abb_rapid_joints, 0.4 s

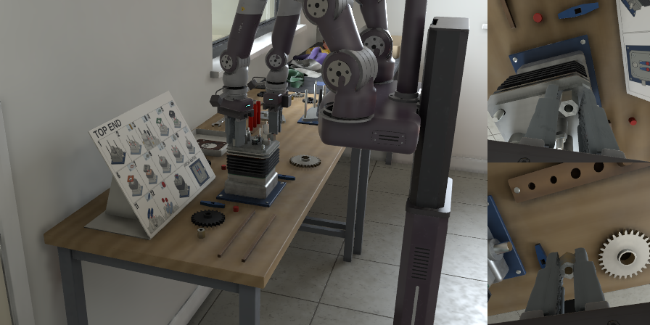R joints -10 10 51 106 0 13 -166, 337 -140 135, 0 0 -100, -7 -100 0, 16. L joints -16 24 23 112 -1 20 -98, 379 99 171, -1 1 -100, 91 -42 -1, 24. Torso joints 839. Base. Camera -159 1514 694, 32 -88 -36, -94 -34 0
T_ROB_R: MoveAbsJ [-10.0,10.0,51.2,105.6,0.3,13.0,-166.3], vmax, fine, tool0;
T_ROB_R: g_MoveTo 15.8;
T_ROB_L: MoveAbsJ [-15.9,24.5,23.3,112.2,-0.6,20.5,-98.5], vmax, fine, tool0;
T_ROB_L: g_MoveTo 24.2;
Set_torso [838.7];
Set_base [0.0,0.0,0.0];

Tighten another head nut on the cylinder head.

T_ROB_R: MoveAbsJ [-8.7,5.3,45.3,106.7,0.1,22.9,-165.1], vmax, fine, tool0;
T_ROB_R: g_MoveTo 0.0;
T_ROB_L: MoveAbsJ [-16.0,24.0,23.7,112.2,-0.6,20.2,-67.1], vmax, fine, tool0;
Set_base [-0.1,0.0,0.0];
